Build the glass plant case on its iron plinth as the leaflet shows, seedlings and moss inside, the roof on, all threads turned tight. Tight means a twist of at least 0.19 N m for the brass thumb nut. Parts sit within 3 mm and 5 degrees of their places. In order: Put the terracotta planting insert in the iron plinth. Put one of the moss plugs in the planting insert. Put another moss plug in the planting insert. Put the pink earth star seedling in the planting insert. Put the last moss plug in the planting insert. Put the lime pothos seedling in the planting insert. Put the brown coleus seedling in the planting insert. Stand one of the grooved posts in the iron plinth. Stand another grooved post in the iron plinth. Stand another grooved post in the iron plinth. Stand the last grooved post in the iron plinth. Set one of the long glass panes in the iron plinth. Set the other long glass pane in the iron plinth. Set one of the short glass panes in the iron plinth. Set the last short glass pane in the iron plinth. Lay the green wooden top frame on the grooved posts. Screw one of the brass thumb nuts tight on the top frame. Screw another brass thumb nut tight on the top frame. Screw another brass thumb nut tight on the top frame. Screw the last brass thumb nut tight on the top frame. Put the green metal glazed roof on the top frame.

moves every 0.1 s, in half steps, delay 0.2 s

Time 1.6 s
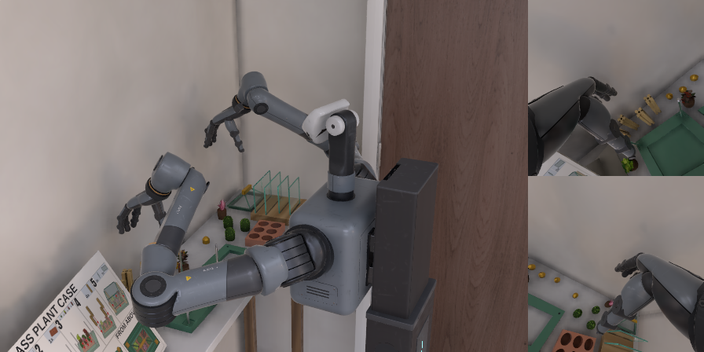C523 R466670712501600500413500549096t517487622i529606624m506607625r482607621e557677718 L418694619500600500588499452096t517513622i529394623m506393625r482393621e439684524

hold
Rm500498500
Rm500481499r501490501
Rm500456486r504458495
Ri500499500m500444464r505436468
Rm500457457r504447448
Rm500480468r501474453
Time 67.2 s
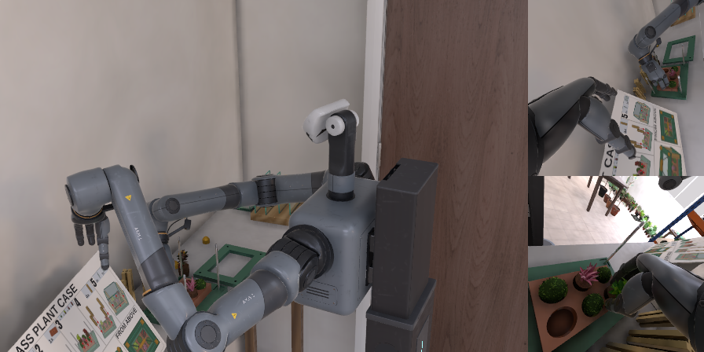C523 R429740613500600501519501402027t517524624i525567625m506566625r486542557e498695680 L405671553500600500536500407096t517513622i529394623m506393625r482393621e463685491

R501482501t500498500i500503500m500503500
R501462501t500497500i500503500m500503500e497478505
R500436500t500492500i501508500m500510499r500499504e495466507
R500416503500502500500r500499505e495462507
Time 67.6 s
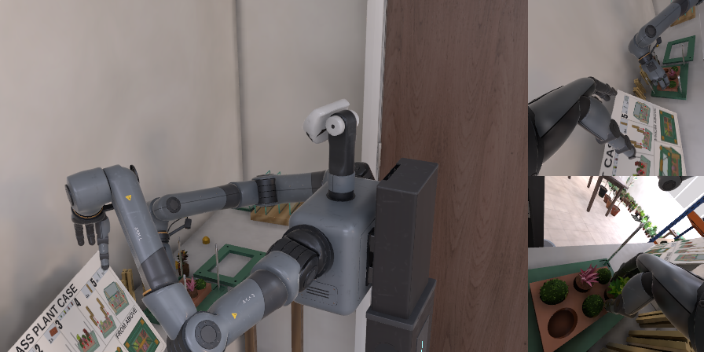C523 R430737613500600501519501402031t517522624i526570625m506568625r486542557e497693680 L406671553500600500536500407096t517513622i529394623m506393625r482393621e463685491

R502408514499510499500t500496500r500499505e500460516
R504414529499522499500r500499505
R505428551500538500500t500501500i500501500r500499505
R507444571500550500500
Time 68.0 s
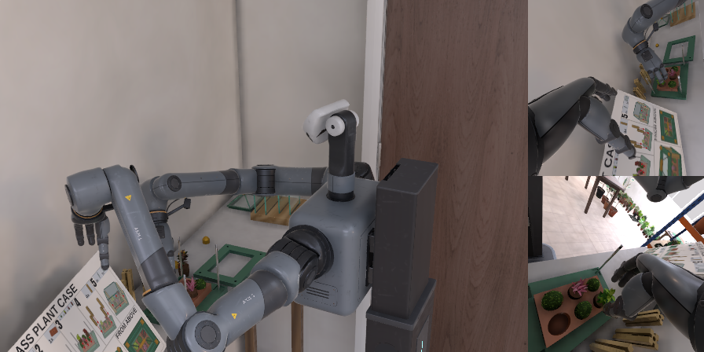C523 R430717616500600500510500401046t517515624i526577625m506578625r487541563e498685684 L405671552500600500536500407096t517513622i529394623m506393625r482393621e463685491

R508458581499558499500
R508466587497562500500
R508478587500564500500
R508486587500564500500t499500500e570486555
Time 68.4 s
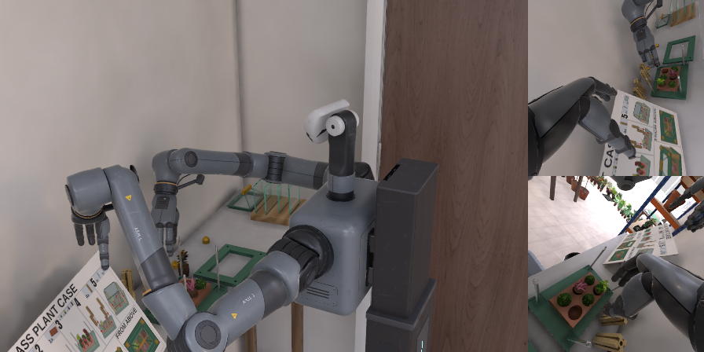C523 R431707631500600500474500403046t517516624i526577625m506578625r487540566e510682699 L406671553500600500536500407096t517513622i529394623m506393625r482393621e463685491

R508500584500562500500e574486550
R508516581500560500500
R506538570500550500500
R505560557499540499500
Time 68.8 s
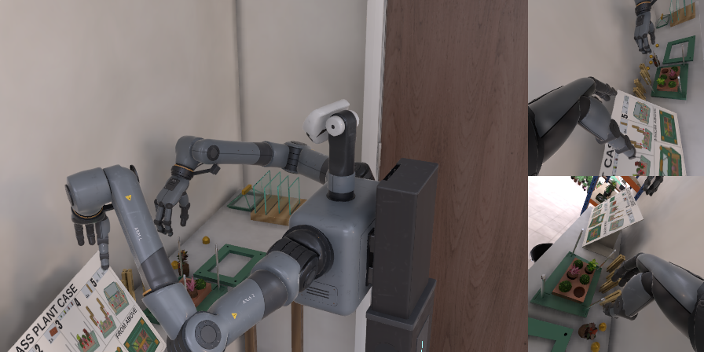C523 R433705650500600500432500427046t517516624i526577625m506578625r487540566e526680710 L406671553500600500536500407096t517513622i529394623m506393625r482393621e463685491

R502576536500526500500
R502580517500514500500
R502566506
R500544500
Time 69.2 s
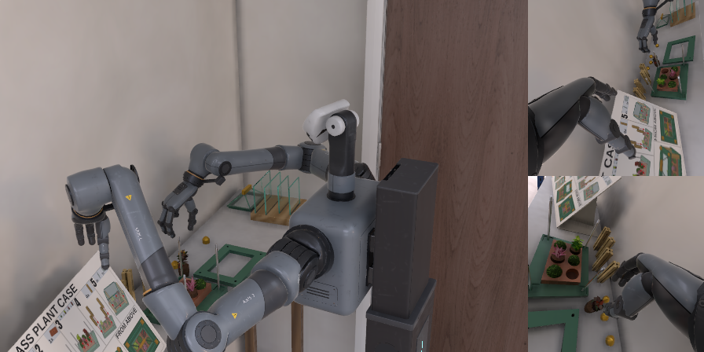C523 R434719660500600500415500447046t517516624i526577625m506578625r487540566e534685713 L406671553500600500536500407096t517513622i529394623m506393625r482393621e463685491

R499520499
hold
hold
R501516501
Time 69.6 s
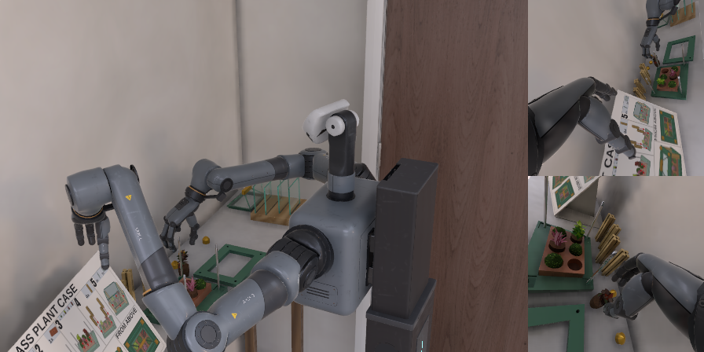C523 R434727661500600499414500448046t517516624i526577625m506578625r487540566e534688713 L406671553500600500536500407096t517513622i529394623m506393625r482393621e463685491

R501532501
R500544500
R499550499501500501500
R500552500
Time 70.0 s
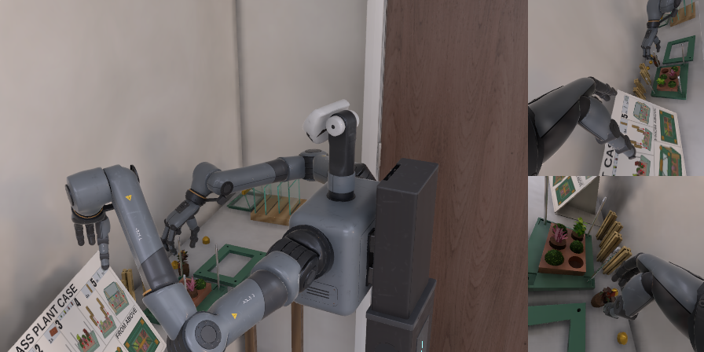C523 R434732661500600500415500448046t517516624i526577625m506578625r487540566e535691712 L406671553500600500536500407096t517513622i529394623m506393625r482393621e463685491

R500550500
R500536500501502499500
R500524500
R500512500
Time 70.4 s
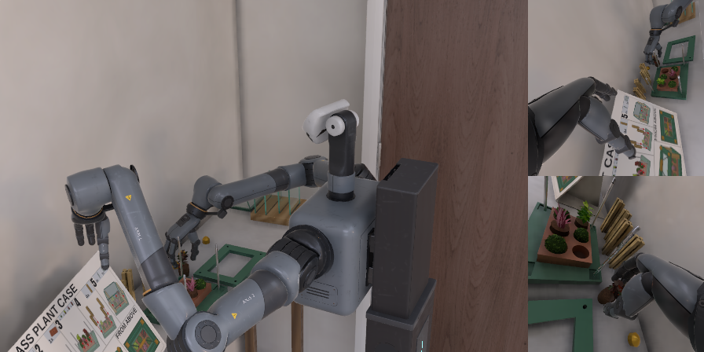C523 R434744661500600501414500448046t517516624i526577625m506578625r487540566e535695711 L406671553500600500536500407096t517513622i529394623m506393625r482393621e463685491

hold
hold
Rt500503500i500497500m500497500
Rt500505500i500495500m500495500
Rt500505500i500495500
